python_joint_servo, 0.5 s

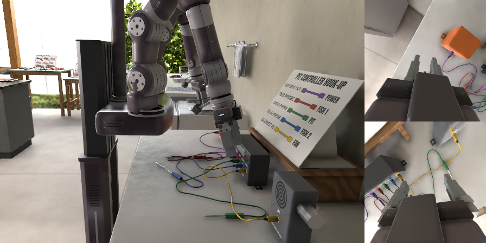R joints 30 0 29 132 61 2 -68, 324 -334 173, 29 -13 -95, -40 -92 0, 94. L joints 29 11 10 143 -71 -3 64, 321 324 176, 28 11 -96, 37 -93 0, 30. Torso joints 784. Base. Camera 122 -1071 444, 6 96 -26, 100 -6 3
right.servo_j([0.530, -0.002, 0.507, 2.296, 1.064, 0.042, -1.180])
right.gripper.move(0.094)
left.servo_j([0.513, 0.190, 0.173, 2.496, -1.239, -0.046, 1.113])
left.gripper.move(0.030)
torso.move(0.784)
base.move(0.000, 0.000, 0.000)

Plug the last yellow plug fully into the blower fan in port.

finish()
